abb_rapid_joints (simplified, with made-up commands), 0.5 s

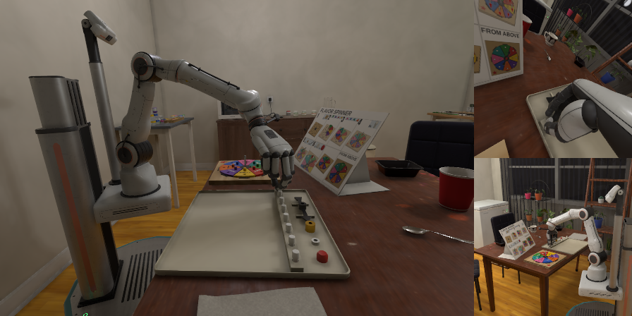R joints 32 15 102 -52 50 57, 544 -398 49, 0 0 -100, 22 -98 0, 11, tips 22 51 177, 34 84 178, 9 83 178, -14 57 94, -30 56 85. Torso joints 286. Base. Camera 214 -1045 336, 27 93 -26, 96 -29 -4
MoveAbsJ [32.1,14.6,102.0,-52.3,49.6,56.7], v10, fine, tool0;
g_MoveTo 11.2;
Set_thumb [21.7,51.1,177.2];
Set_index [33.7,83.8,178.2];
Set_middle [8.5,83.3,178.4];
Set_ring [-14.0,57.0,93.8];
Set_little [-30.4,55.5,84.6];
Set_torso [285.8];
Set_base [0.0,0.0,0.0];

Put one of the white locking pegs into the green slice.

g_MoveTo 0.0;
Set_thumb [21.8,59.0,175.9];
Set_index [33.0,77.2,177.6];
Set_middle [8.6,77.1,177.3];
Set_little [-30.0,55.5,84.7];
